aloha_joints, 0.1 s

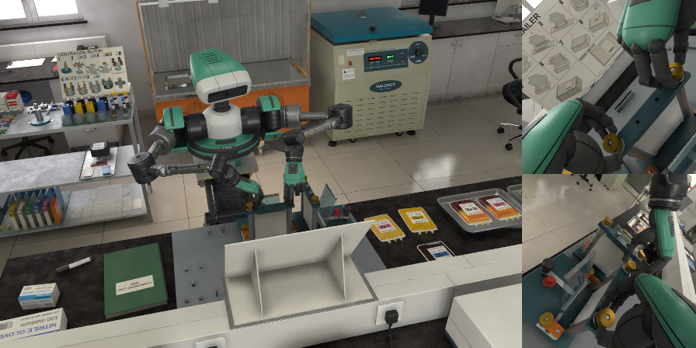R joints 94 28 -75 88 109 -75 -40, 479 26 227, 0 -1 -100, -14 99 -1, 26, tips 14 26 124, 24 68 125, 6 67 125, -10 41 59, -21 40 53. L joints 110 68 -92 124 75 -68 44, 478 177 226, -1 0 -100, -96 29 1, 25, tips 16 -27 124, 24 -67 125, 6 -67 125, -9 -40 58, -22 -40 53. Torso joints 240. Base. Camera 1816 -171 1187, -84 15 -52, 21 98 -4
[1.917, 1.182, -1.603, 2.170, 1.308, -1.179, 0.773, 0.26, 0.016, -0.027, 0.124, 0.024, -0.067, 0.125, 0.006, -0.067, 0.125, -0.009, -0.040, 0.058, -0.022, -0.040, 0.053, 1.639, 0.487, -1.307, 1.530, 1.906, -1.302, -0.690, 0.27, 0.014, 0.026, 0.124, 0.024, 0.068, 0.125, 0.006, 0.067, 0.125, -0.010, 0.041, 0.059, -0.021, 0.040, 0.053, 0.240, 0.000, 0.000, 0.000]

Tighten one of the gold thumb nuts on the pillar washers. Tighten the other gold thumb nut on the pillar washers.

[1.964, 1.083, -1.639, 2.198, 1.167, -1.398, 1.239, 0.25, 0.016, -0.028, 0.124, 0.024, -0.067, 0.125, 0.006, -0.066, 0.125, -0.009, -0.040, 0.066, -0.021, -0.039, 0.060, 1.649, 0.360, -1.295, 1.323, 2.032, -1.517, -1.088, 0.25, 0.015, 0.028, 0.124, 0.024, 0.067, 0.125, 0.007, 0.067, 0.126, -0.010, 0.040, 0.066, -0.021, 0.039, 0.060, 0.238, 0.000, 0.000, 0.000]
